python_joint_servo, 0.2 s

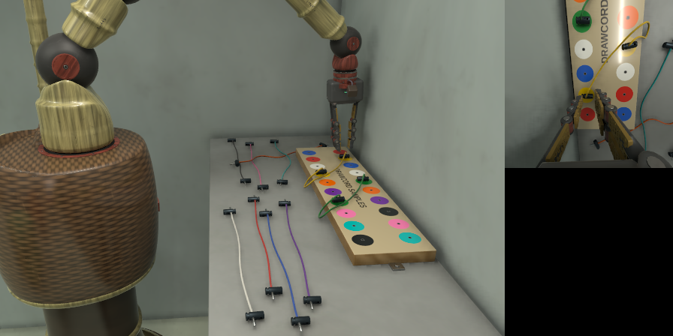R joints 4 37 20 73 -1 46 -77, 742 -57 79, 6 -1 -100, -95 30 -6, 26. Torso joints 204. Base. Camera 55 -1056 475, 35 86 -37, 93 -37 0
arm.servo_j([0.077, 0.648, 0.349, 1.280, -0.014, 0.795, -1.337])
arm.gripper.move(0.026)
torso.move(0.204)
base.move(0.000, 0.000, 0.000)

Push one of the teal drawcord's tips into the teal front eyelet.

arm.servo_j([0.013, 0.538, 0.369, 1.376, -0.021, 0.794, -1.250])
arm.gripper.move(0.040)
